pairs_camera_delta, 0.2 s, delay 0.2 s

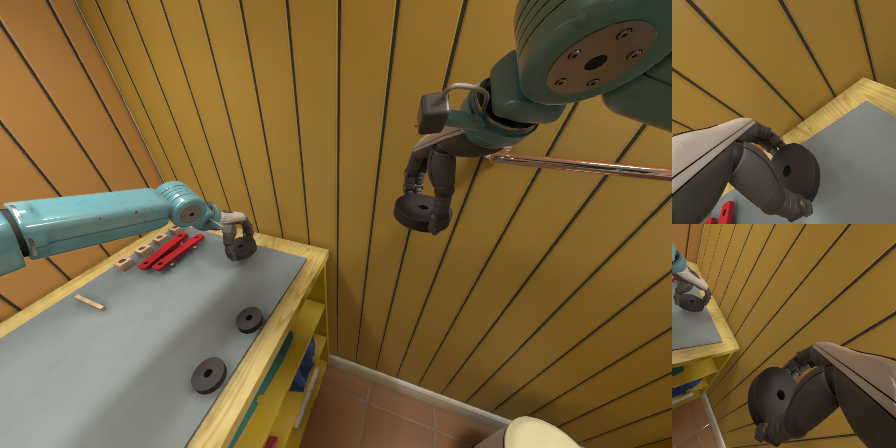R 129 -25 335, -1 81 58, -7 -58 81, 72, tips 15 3 125, 21 89 126, 4 91 125. L -263 60 622, 0 81 59, -16 58 -80, 71, tips 15 -4 125, 21 -90 126, 4 -88 125. Base. Head -8 36. Camera 481, 0 -81 -59

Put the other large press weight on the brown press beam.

R: position x=+0 y=-1 z=-2 rotation rx=+0.1 ry=+0.0 rz=+0.0 grip=-15 thumb thumb_x=+1 thumb_y=+28 thumb_z=-2 index index_x=-1 index_y=-18 index_z=-1 middle middle_x=+1 middle_y=-9 middle_z=-1 | L: position x=-37 y=-26 z=-98 rotation rx=-0.3 ry=+0.5 rz=+0.5 grip=-15 thumb thumb_x=+1 thumb_y=-27 thumb_z=-2 index index_x=+0 index_y=+17 index_z=+0 middle middle_x=+0 middle_y=+11 middle_z=-1 | base forward=+0 left=+0 turn_left=+0.0
